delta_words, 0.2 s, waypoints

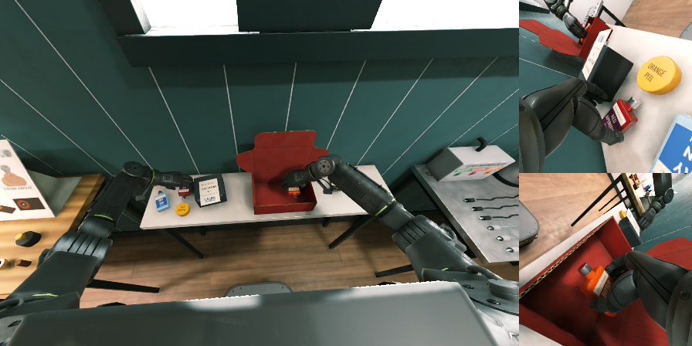R 140 618 382, 4 97 24, -100 6 -7, 44, tips 12 10 105, 18 67 105, 3 67 105, -10 67 102, -23 62 92. L -338 648 402, 4 96 29, -99 7 -10, 64, tips 13 -1 104, 18 -78 105, 3 -77 105, -10 -78 102, -24 -79 90. Base. Head -4 53. Camera 1491, 0 80 60, 100 0 0

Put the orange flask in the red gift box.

R right 1 down 48 near 1 tipaway 0 close 15t502531493i499482496m500490497r500497499l500500500 L tipaway 0 open 1t500500500i500500500m500500500r500500500l500499500 B500500500 E500499
